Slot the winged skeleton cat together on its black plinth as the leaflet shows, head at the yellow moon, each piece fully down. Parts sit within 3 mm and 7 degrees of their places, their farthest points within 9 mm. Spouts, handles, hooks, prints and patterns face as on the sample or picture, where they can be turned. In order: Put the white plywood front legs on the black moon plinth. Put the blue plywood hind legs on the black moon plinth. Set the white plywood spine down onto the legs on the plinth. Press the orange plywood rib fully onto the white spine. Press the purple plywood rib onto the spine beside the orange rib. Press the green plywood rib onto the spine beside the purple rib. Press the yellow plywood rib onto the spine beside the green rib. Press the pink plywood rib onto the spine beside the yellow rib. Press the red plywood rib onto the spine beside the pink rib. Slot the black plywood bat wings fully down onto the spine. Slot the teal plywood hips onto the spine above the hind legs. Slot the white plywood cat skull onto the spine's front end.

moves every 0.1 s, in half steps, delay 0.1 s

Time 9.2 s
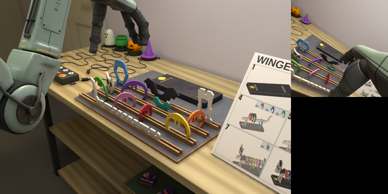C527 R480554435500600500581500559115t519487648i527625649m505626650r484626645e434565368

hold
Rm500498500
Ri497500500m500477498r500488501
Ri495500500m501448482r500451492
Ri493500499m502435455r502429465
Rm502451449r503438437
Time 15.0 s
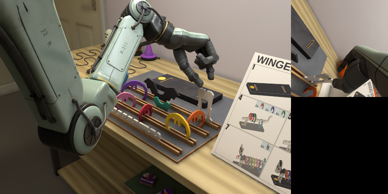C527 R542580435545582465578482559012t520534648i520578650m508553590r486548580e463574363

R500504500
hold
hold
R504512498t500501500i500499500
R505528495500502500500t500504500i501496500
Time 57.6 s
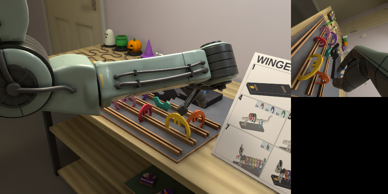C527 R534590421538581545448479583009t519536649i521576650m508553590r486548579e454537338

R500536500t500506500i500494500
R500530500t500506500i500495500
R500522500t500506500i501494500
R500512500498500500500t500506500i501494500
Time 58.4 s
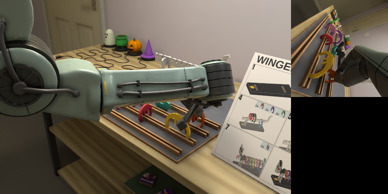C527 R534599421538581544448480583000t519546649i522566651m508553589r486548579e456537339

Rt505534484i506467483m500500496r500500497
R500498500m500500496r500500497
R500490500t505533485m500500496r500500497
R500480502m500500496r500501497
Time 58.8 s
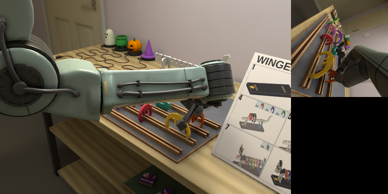C527 R534599421538581544448479583000t519548648i523565650m508553583r486549574e456537339

R498468514m500500496r500501497
R496458531
R492454553502498500500t506533485m500500497r500501497
R491452576
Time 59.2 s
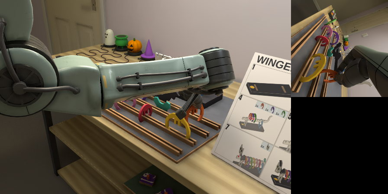C527 R534592424538582544448480583000t519548648i523565650m508553579r486549571e455537339

R488452588502498498500m500501498r500501498
R487452594502496498500
R485454594502496500500i505468483r500501499
R487452594504498500500
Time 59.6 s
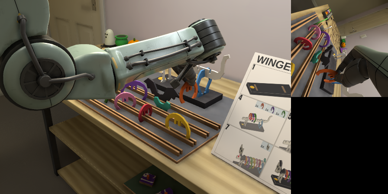C527 R531582442538581545446480582000t519548648i523565650m508554576r486551568e460537343

R487454596504498500500
R487454596502496500500
R487454596502496500500
R487456596504496500500
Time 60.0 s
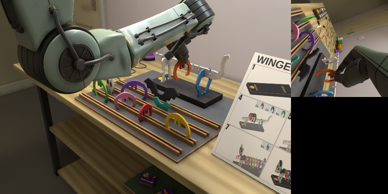C527 R528570466537580547444479580000t519548648i523565650m508554576r486551568e470534356

R486466598
R486478598502498498500
R487498592502496498500
R488516582t507533485
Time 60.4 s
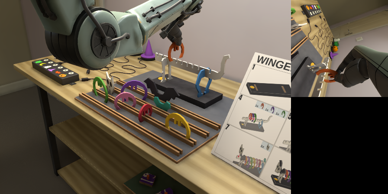C527 R525564485537579548443479579000t519548648i523565650m508554576r486551568e474531367

R493536557
R496546533
R497542510
R500530500502500500500
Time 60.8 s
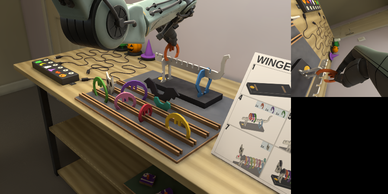C527 R523572499537579549442478578000t519548648i523565650m508554576r486551568e477526377

R502516498
hold
hold
R500500498
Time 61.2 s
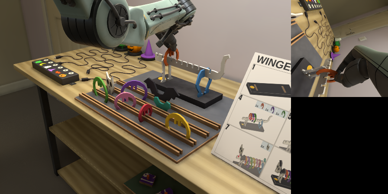C527 R523575499537579550442478578000t519548648i523565650m508554576r486551568e478526377

hold
hold
R502502498502500500500
R502504498
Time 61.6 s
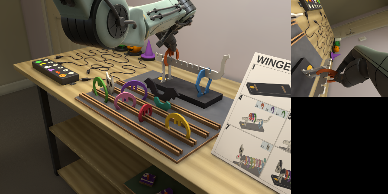C527 R523575499537579550442478578000t519548648i523565650m508554576r486551568e478526377

R502506498502502500500t508533485
R500510498
R500514498
R500518500
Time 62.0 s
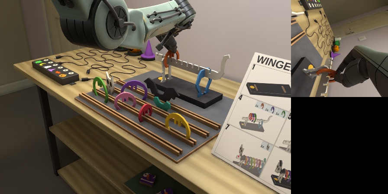C527 R524577498537578550443477578000t520548648i523565650m508554576r486551568e477527376

R502520502
R500522502
R500518500
hold
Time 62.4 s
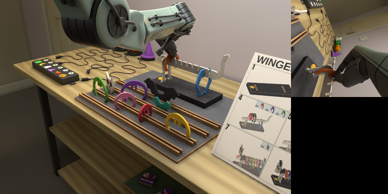C527 R524581498537578550443477578000t520548648i523565650m508554576r486551568e478526377

R500504500
hold
hold
R500502502488500503500t504517494i502483493
R501500506475500507500t501500500i500499500
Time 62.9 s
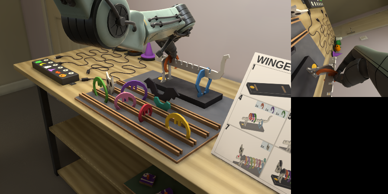C527 R524581498537578551443477578000t519548648i523566650m508554576r486551568e478526377

R501498508469502508500t500499500i501500500
R501496506468502506500t501499500i501500500
R499488506468502506500i500500499
R497480508468502506500t501499500i500500499
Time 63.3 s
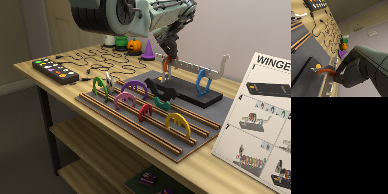C527 R524581499533589530444493583000t518546649i523568651m508554576r486551568e482519387

R497478508470502506500t501495499i499504499m500500501r500500501
R495482509473502507500t501493499i499507500m500501504r500498505
R495488507482502504500t501494500i499505501m500500506r500499506
Rt500497500m500499509r500499506
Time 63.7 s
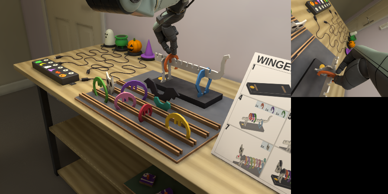C527 R523578500530595512445507583001t519542648i522571650m508554577r486551569e485513396

R500500498r500499507
Rt500501500m500501504
Rt500501500i500496499m500500505r500499505
Rt500504501i500493500
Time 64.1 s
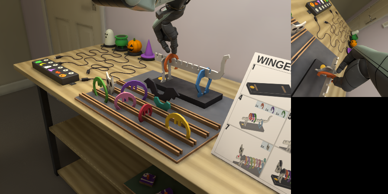C527 R523577500530595509446509583005t519539648i522573651m508553586r486549578e485511397

hold
Rt500504500i501494500
Rt500506500i501494500
Rt500506500
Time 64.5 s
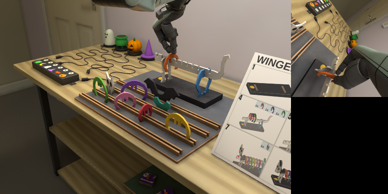C527 R523578500530595509445509583000t520543649i522566651m508553590r486549580e485511397

Rt500505500
R500506498t500502499i500497499
R500514498t500504499i500496499m500499498r500500498
R500524498t500506498i501494498m500499497r500500497
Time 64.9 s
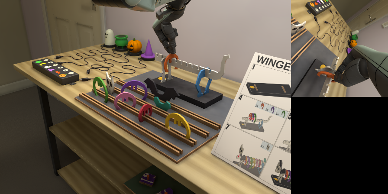C527 R523578500530595509445509583000t520547649i522562650m508553590r486549580e485512397

R502528498t500508498i501493498m500500496r500500497
R502528498t501508498r500500498
R502528496
R501528494
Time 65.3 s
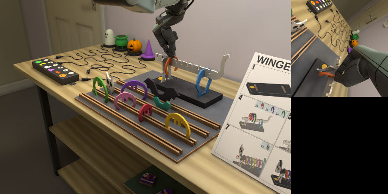C527 R523581500530595510446508583000t518547649i523560650m508553586r486549577e485511398

Rr500500499
hold
hold
R499516494t502506498i501496499
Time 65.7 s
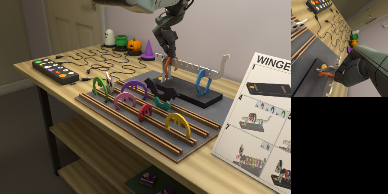C527 R523581500530595511446508584000t518547649i523560650m508553586r486549576e485511397

R497504494498500500500t501498499i499505500m500500501r500500502
R489490489504506498500t502489500i498516502m500500503r500500503
R476476481508512497500t501486500i497518501m500500504r500500504
R460476469513518494500i497521501
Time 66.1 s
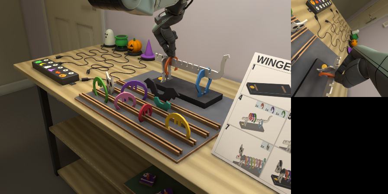C527 R522581499531595510447508585000t519545648i522562650m508553587r486549577e483514395

R451490460515524492500t500494500
R446506452515528490500i500503498
R442514455517530490500
R440518453517530490500
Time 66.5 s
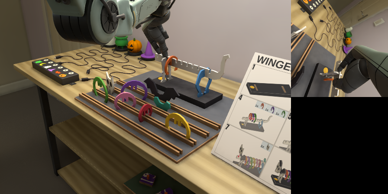C527 R512578491538592514462501593014t519534649i520581651m508553590r486549580e471527378

R440518451517528490500
R442516451517528492500
R444516452517528492500
R449518458515526490500
